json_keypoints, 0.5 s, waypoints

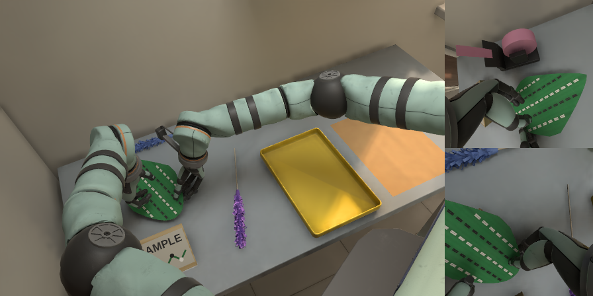R 575 39 827, 9 75 -65, -8 -64 -76, 2, tips 12 31 105, 18 45 106, 3 46 106. L 620 84 884, 9 -65 -75, 10 -75 66, 26, tips 12 -21 104, 18 -57 106, 4 -62 106. Base. Camera 147 282 1569, 46 -44 -77, -76 -65 -8
{"right": {"points": [564.1, -52.0, 904.9, 576.0, 45.6, 835.2, 574.2, 31.6, 818.8], "thumb": [12.5, 31.4, 105.2], "index": [17.7, 45.1, 106.3], "middle": [3.5, 46.0, 105.5]}, "left": {"points": [608.8, 161.8, 974.6, 621.8, 66.5, 899.3, 617.2, 100.9, 869.0], "thumb": [12.2, -21.2, 104.3], "index": [17.5, -57.4, 105.6], "middle": [3.5, -62.4, 106.0]}, "base": [0.0, 0.0, 0.000]}

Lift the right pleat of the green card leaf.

{"right": {"points": [561.6, -72.9, 897.6, 575.5, 38.8, 854.8, 574.3, 30.2, 836.7], "thumb": [13.8, 44.5, 100.9], "index": [17.5, 38.3, 104.2], "middle": [3.4, 42.3, 104.3]}, "left": {"points": [605.0, 177.3, 1052.2, 615.9, 79.3, 980.4, 612.6, 111.5, 949.7], "thumb": [12.3, -20.8, 104.3], "index": [17.5, -57.5, 105.5], "middle": [3.6, -57.9, 105.1]}}
